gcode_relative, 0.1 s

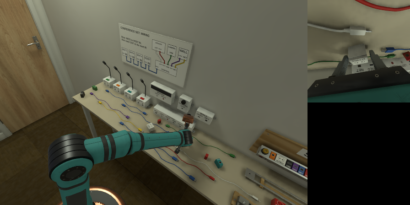R 768 -78 28, 50 28 -82, -50 87 0, 63. Base. Camera 180 -367 880, 53 54 -65, 74 -67 5

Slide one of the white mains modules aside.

G91 G1 X0.0 Y0.0 Z0.0 A0.0 B0.0 C0.0 S22.9
